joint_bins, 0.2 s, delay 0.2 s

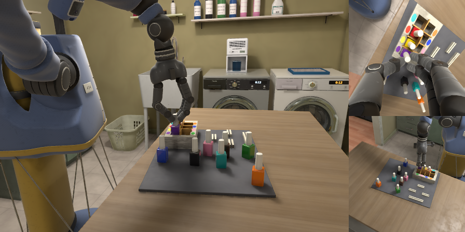R joints -9 125 24 136 -65 26 139, 521 -390 113, 13 4 -99, 95 27 13, 5, tips 0 -15 177, 15 15 179, -15 10 177. Torso joints 488. Base. Camera 506 -1176 348, 1 96 -29, 100 -2 -3

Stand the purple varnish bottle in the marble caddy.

126 128 127 129 129 126 128 0 128 128 128 128 128 128 128 129 128 128 128 128 128
